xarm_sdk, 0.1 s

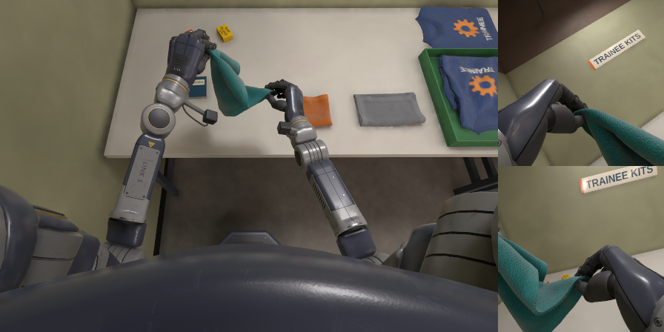R 546 -56 269, 60 67 -44, 79 -42 45, 0, tips 16 44 123, 19 58 126, 4 57 125, -12 51 122, -27 53 109. L 575 97 398, 80 -29 -53, -50 18 -85, 0, tips 14 -41 125, 24 -53 127, 5 -53 126, -13 -47 121, -28 -49 110. Base. Head 0 69. Camera 89 0 855, 36 0 -93, 0 -100 0
right.set_servo_cartesian([546.2, -55.7, 268.5, 134.5, -51.2, 100.4])
right.set_gripper_position(0)
right.move_thumb(15.5, 44.1, 122.6)
right.move_index(19.3, 58.0, 125.8)
right.move_middle(4.0, 56.7, 124.8)
right.move_ring(-12.4, 51.1, 121.8)
right.move_little(-27.4, 53.1, 109.4)
left.set_servo_cartesian([574.9, 97.1, 398.4, -121.7, -0.1, -109.7])
left.set_gripper_position(0)
left.move_thumb(13.7, -41.4, 125.0)
left.move_index(23.9, -53.0, 126.5)
left.move_middle(4.9, -53.2, 126.2)
left.move_ring(-12.8, -47.0, 121.2)
left.move_little(-27.8, -48.9, 109.5)
base.move(0.0, 0.0, 0.0)
head.move(-0.1, 68.7)

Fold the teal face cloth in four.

right.set_servo_cartesian([547.4, -74.7, 282.3, 135.9, -44.2, 98.4])
right.move_thumb(18.0, 66.6, 111.7)
right.move_index(19.5, 40.5, 118.9)
right.move_middle(4.1, 49.9, 121.6)
right.move_ring(-12.4, 51.9, 121.8)
right.move_little(-27.0, 53.8, 109.4)
left.set_servo_cartesian([573.5, 100.2, 391.9, -121.8, 0.0, -109.8])
left.move_thumb(18.5, -73.2, 110.2)
left.move_index(19.0, -33.7, 118.3)
left.move_middle(4.7, -43.3, 121.3)
left.move_ring(-12.7, -46.8, 121.1)
left.move_little(-27.7, -49.2, 109.5)
base.move(0.0, -0.1, 0.0)
